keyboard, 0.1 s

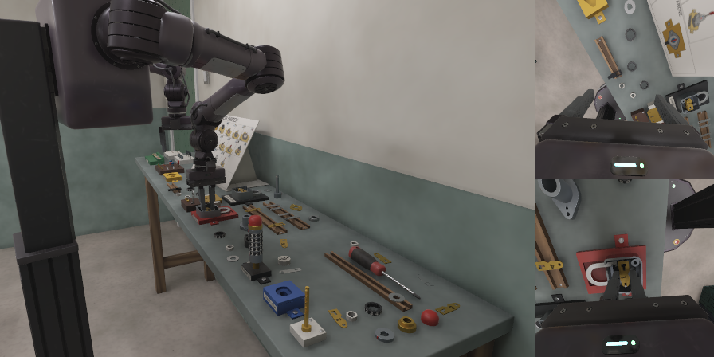R -191 374 1082, 0 100 -1, -90 0 -44, 18. L -330 240 1355, 1 100 0, 100 -1 -6, 110. Base. Camera 411, 0 26 97, 100 1 0

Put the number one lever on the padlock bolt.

R> f3 j1 x5
